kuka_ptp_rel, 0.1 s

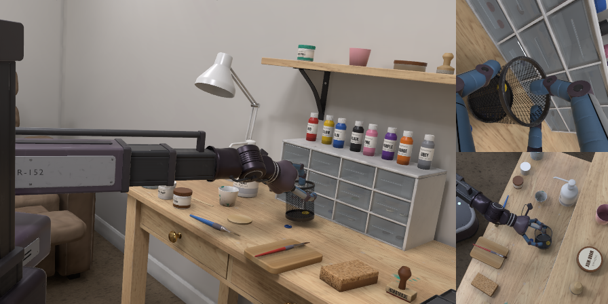R joints 60 79 79 42 -28 13, 522 -670 870, 71 -61 -34, -43 -76 48, 53, tips 0 -52 146, 5 3 137, -36 28 146. Torso joints 474. Camera -713 -530 1195, 98 6 -20, 8 -99 10

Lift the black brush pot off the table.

PTP_REL {A1 -0.86, A2 -3.2, A3 -3.2, A4 1.95, A5 1.16, A6 -6.13}
GRIP(38.2)
